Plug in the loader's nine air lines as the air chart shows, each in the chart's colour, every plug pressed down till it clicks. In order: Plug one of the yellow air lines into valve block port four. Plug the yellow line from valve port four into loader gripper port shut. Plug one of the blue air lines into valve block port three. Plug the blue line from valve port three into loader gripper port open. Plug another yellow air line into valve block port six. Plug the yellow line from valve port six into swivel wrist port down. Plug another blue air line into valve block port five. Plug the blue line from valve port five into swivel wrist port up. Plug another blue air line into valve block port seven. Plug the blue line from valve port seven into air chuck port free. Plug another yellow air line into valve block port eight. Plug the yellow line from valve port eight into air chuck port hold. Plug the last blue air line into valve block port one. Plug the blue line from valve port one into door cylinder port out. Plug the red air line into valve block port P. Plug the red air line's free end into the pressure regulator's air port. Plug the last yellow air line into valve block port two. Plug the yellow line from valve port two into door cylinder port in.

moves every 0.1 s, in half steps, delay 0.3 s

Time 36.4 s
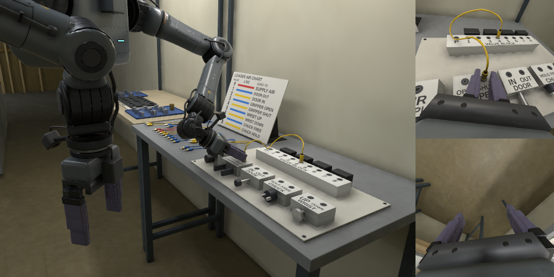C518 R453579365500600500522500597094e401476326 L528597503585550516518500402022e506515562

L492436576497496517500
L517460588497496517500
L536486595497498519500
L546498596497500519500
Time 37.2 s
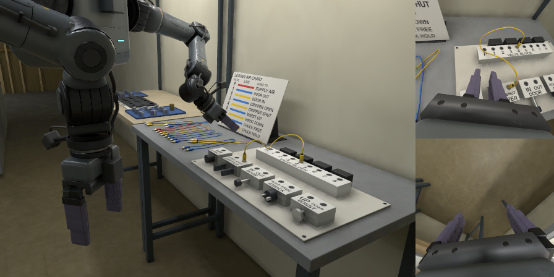C518 R453579365500600500523500597094e400476326 L528580533571569516521501402022e479494602

L504516599494502535500
L490516587494504537500
L478516575492506538500
L466518562492506538500
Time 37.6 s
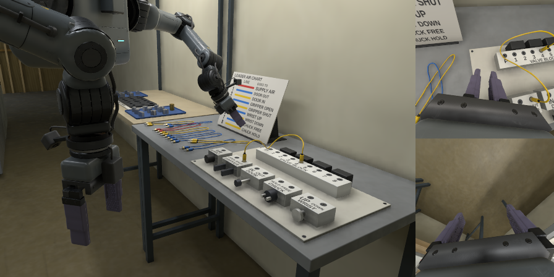C518 R453579365500600500522500597094e401476326 L533583555554583511520500402022e464487610

L456520556494506539500
L451520549496506539500
L446518541496508537500
L439520536496508537500
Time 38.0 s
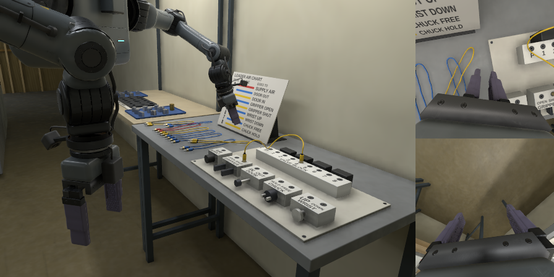C518 R453579365500600500522500597094e401476326 L527587571529596504516500401022e458484612

L436520533496508537500
L434520529498508537500
L431522525498510539500
L431524521498510537500
